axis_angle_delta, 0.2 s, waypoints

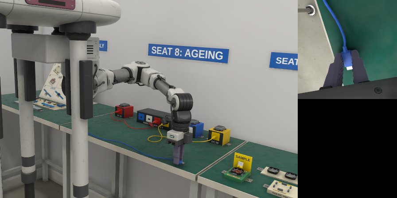R 460 -301 19, 0 -1 -100, 100 2 0, 16. Base. Camera -433 -841 466, 77 60 -21, 62 -78 5

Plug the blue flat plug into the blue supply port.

position: 0.8 1.5 4.1; rotation: 0.00 0.00 1.00 6.0; gripper: 0.0
base: 0.0 0.0 0.0
